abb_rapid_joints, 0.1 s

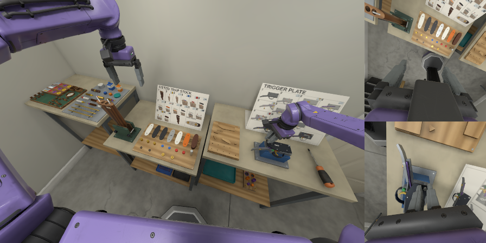R joints 126 60 33 90 87 78 -107, 517 -426 968, 0 0 -100, 98 20 0, 14. L joints 151 25 28 76 0 -106 52, 545 263 1257, 0 0 -100, 0 -100 0, 94. Torso joints 818. Base. Camera 127 7 1529, 64 6 -77, 9 -100 0
T_ROB_R: MoveAbsJ [125.8,59.9,32.5,89.8,86.9,77.7,-106.7], vmax, fine, tool0;
T_ROB_R: g_MoveTo 14.0;
T_ROB_L: MoveAbsJ [151.4,24.6,28.3,76.1,0.0,-105.6,52.0], vmax, fine, tool0;
T_ROB_L: g_MoveTo 94.0;
Set_torso [817.6];
Set_base [0.0,0.0,0.0];

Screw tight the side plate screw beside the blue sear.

T_ROB_R: MoveAbsJ [125.9,59.8,32.1,89.8,87.1,77.3,-142.5], vmax, fine, tool0;
